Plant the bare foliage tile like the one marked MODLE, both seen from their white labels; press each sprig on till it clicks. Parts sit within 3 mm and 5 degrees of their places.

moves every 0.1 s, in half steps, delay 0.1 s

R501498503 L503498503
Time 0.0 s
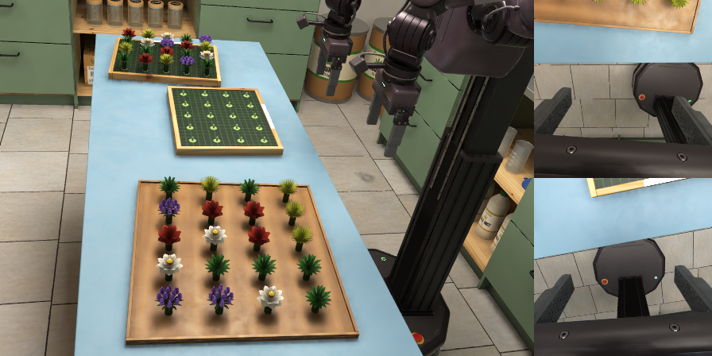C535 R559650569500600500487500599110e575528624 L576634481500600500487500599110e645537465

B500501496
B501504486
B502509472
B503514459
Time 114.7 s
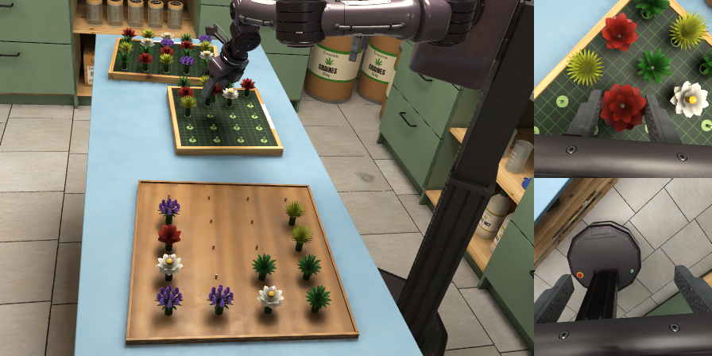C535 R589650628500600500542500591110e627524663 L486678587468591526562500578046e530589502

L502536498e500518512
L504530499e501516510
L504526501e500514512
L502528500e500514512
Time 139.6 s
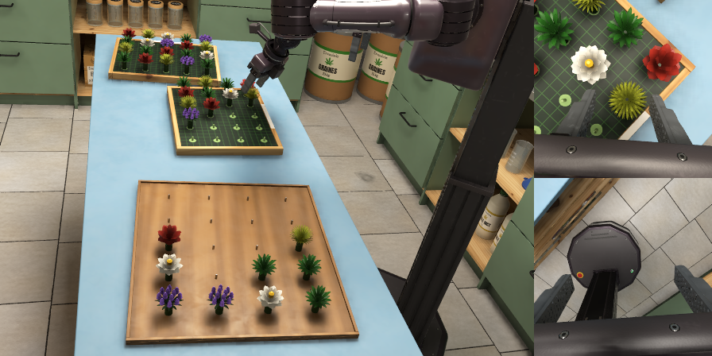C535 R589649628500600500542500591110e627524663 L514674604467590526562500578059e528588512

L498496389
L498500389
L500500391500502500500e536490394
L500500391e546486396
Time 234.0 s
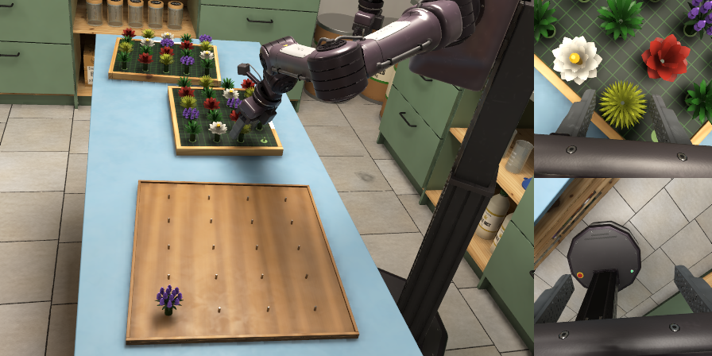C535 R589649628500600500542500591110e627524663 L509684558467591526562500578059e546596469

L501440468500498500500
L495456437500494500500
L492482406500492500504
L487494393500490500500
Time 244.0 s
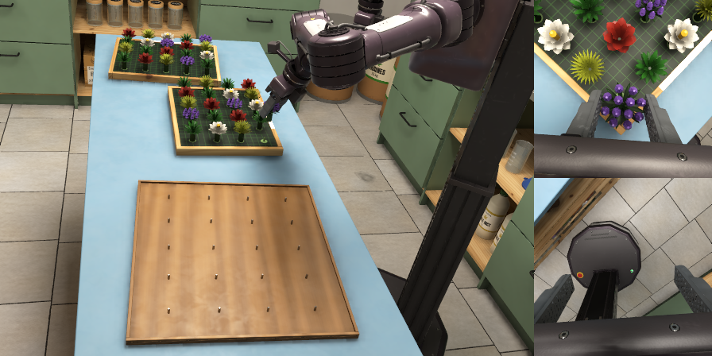C535 R589649628500600500542500591110e627524663 L525673562467591526562500578046e545592471

L498558502
L502546500
L502536500
L502528500e497506508
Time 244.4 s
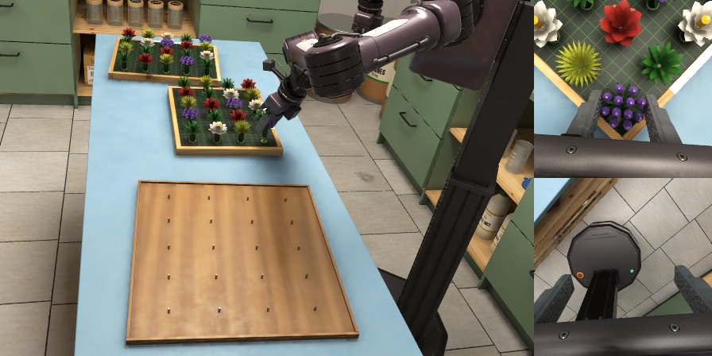C535 R589649628500600500542500591110e627524663 L525685562467591526562500578046e545597471

L504526499e497504508
L502526500
L502534498
L502540498
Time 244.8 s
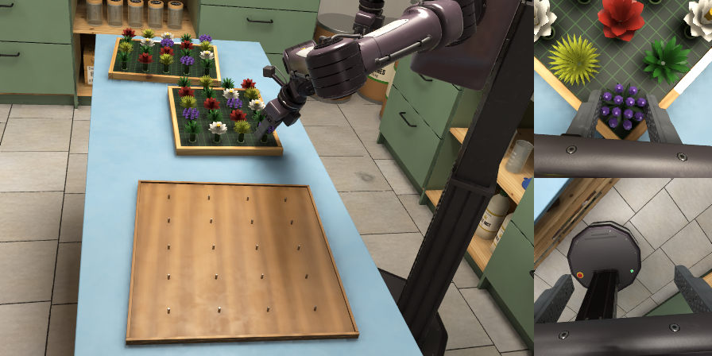C535 R590649627500600500542500591110e627524663 L525687562465590527562501578046e545597471

L502540498
L504532499
L504508499
L504488499
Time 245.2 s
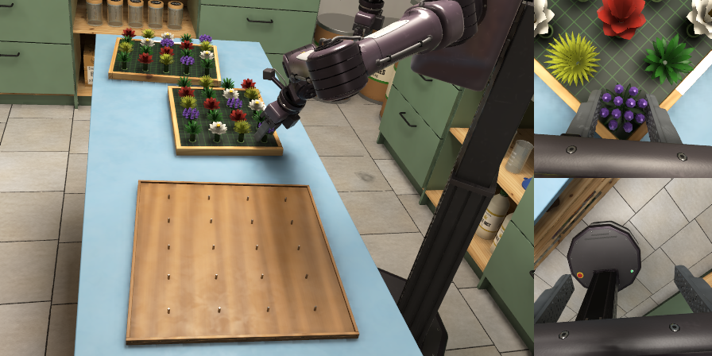C535 R589650628500600500542500591110e626525663 L524688562466590527562500578046e545597472

L504484499
L504482501
hold
hold
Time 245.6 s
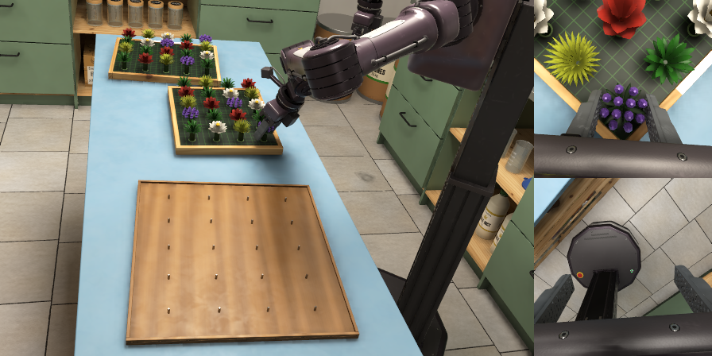C535 R589649628500600500542500591110e627524663 L524687562467591526562500578046e545597472

hold
L504492501502500500513
hold
hold
L504490501500500502500
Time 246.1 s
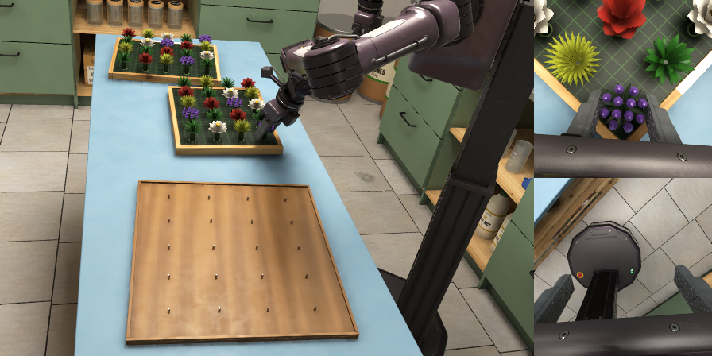C535 R589649628500600500542500591110e627524663 L524687562467591526562500578050e545597472

hold
hold
L502500500
L502490500
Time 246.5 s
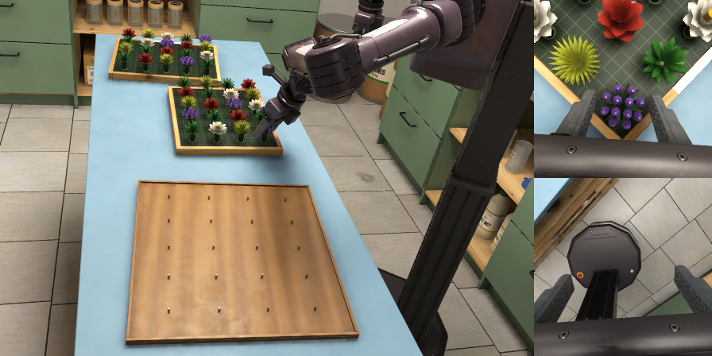C535 R589649628500600500542500591110e627524663 L525686562467591526562501578059e545597472

L502472500
L502448498
L501430492
L489426468
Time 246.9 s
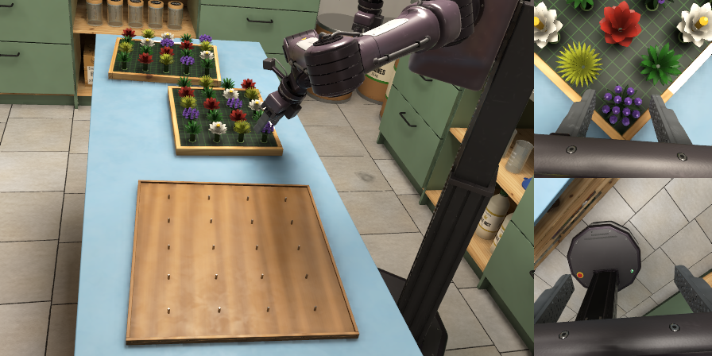C535 R589649628500600500542500591110e627524663 L524678562467591526562500578059e545593470

L474432442500500500532
L469448421
L471462409
L480468404
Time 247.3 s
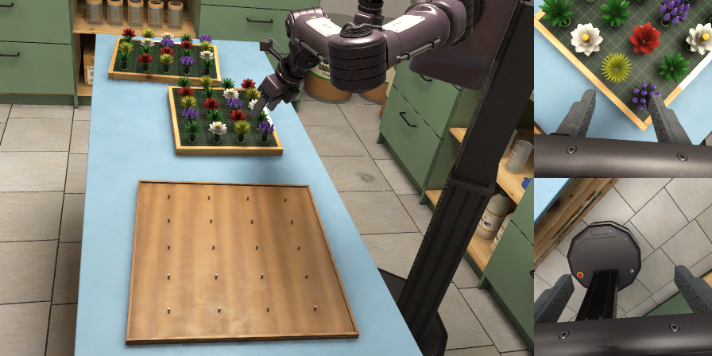C535 R589649628500600500542500591110e627524663 L519665548467591526562500578059e559585456

L492468406
L504472418
L510476433e573480468
L511484453e549492481
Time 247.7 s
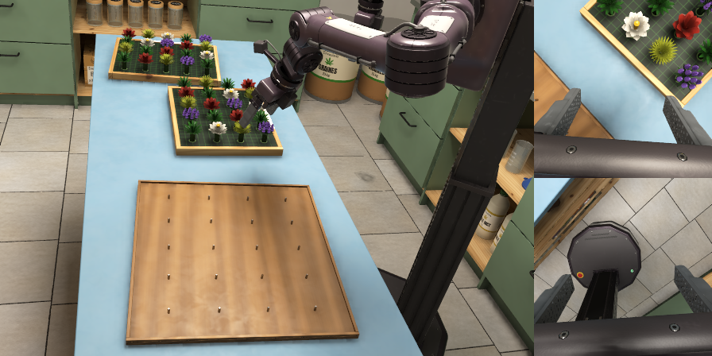C535 R589649627500600500542500591110e627524663 L517658528467591526562500578091e578578446

L508488471
L504494486
hold
hold
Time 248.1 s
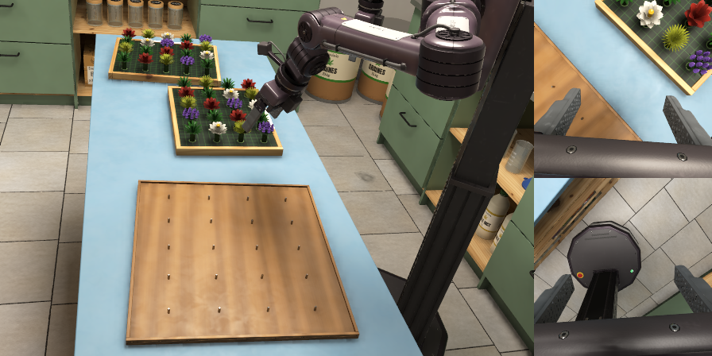C535 R589649628500600500542500591110e627524663 L518656522467591526562500578091e583577444

hold
hold
hold
L504498501
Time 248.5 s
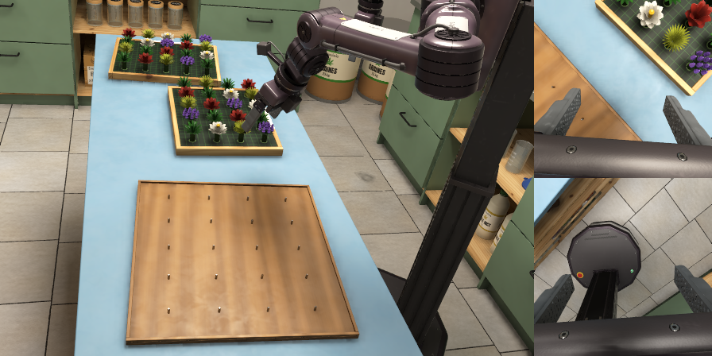C535 R589649628500600500542500591110e627524663 L518656522467591526562500578091e583577444

hold
hold
hold
hold
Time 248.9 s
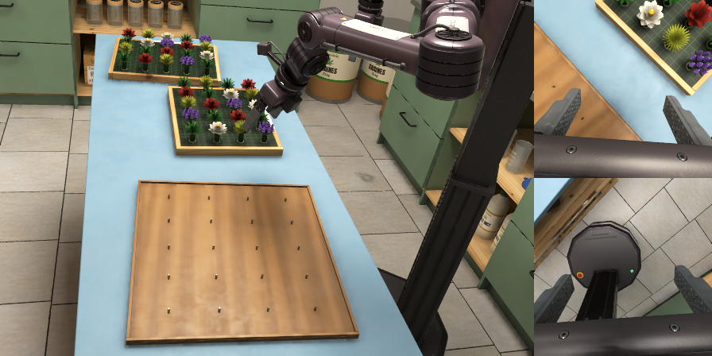C535 R589649628500600500542500591110e627524663 L518656522467591526562500578091e583577444

done
